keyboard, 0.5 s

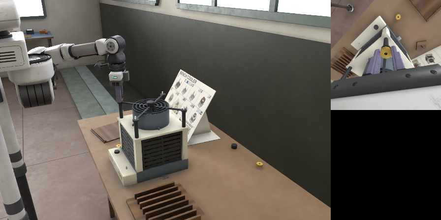R -202 434 1147, 0 100 0, 3 0 100, 25. Base. Camera 725, -1 40 92, 100 2 0

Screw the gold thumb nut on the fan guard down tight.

> q5 z10
